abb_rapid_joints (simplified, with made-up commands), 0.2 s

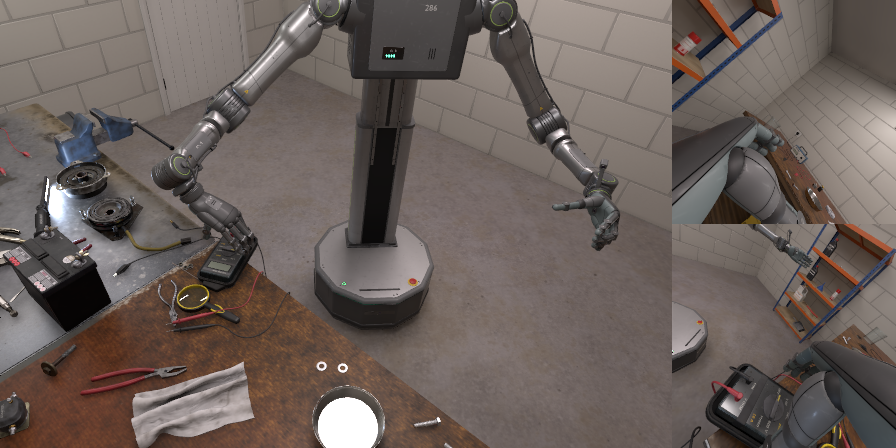R joints 27 47 59 -100 91 95, 611 -552 958, 0 0 -100, 31 95 0, 112, tips 18 -9 148, 25 121 149, 5 121 149, -15 121 145, -33 120 124. L joints 11 35 78 130 -37 -9, 689 378 1081, 34 -94 -1, -93 -34 -11, 114, tips 18 13 147, 25 -124 148, 5 -124 149, -15 -125 145, -33 -123 122. Torso joints 896. Camera 1544 -342 1843, -74 7 -66, 6 100 4
T_ROB_R: MoveAbsJ [27.1,47.0,58.9,-100.3,90.8,95.2], v10, fine, tool0;
T_ROB_R: g_MoveTo 111.7;
T_ROB_R: Set_thumb [17.6,-8.8,147.8];
T_ROB_R: Set_index [25.1,120.8,149.4];
T_ROB_R: Set_middle [4.7,120.6,149.4];
T_ROB_R: Set_ring [-14.9,121.3,144.7];
T_ROB_R: Set_little [-33.3,120.4,123.8];
T_ROB_L: MoveAbsJ [10.8,34.9,78.2,129.7,-36.9,-9.3], v10, fine, tool0;
T_ROB_L: g_MoveTo 114.2;
T_ROB_L: Set_thumb [17.9,12.6,147.0];
T_ROB_L: Set_index [25.1,-124.1,148.4];
T_ROB_L: Set_middle [4.7,-124.5,149.1];
T_ROB_L: Set_ring [-14.9,-125.3,144.7];
T_ROB_L: Set_little [-33.4,-123.0,122.4];
Set_torso [896.5];

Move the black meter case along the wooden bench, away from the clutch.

T_ROB_R: MoveAbsJ [27.6,45.8,56.0,-101.6,89.6,93.3], v60, fine, tool0;
T_ROB_R: g_MoveTo 114.1;
T_ROB_R: Set_thumb [17.6,-12.8,146.8];
T_ROB_R: Set_index [25.1,124.8,148.4];
T_ROB_R: Set_middle [4.7,124.6,149.4];
T_ROB_R: Set_ring [-14.9,125.3,144.7];
T_ROB_R: Set_little [-33.3,123.4,121.8];
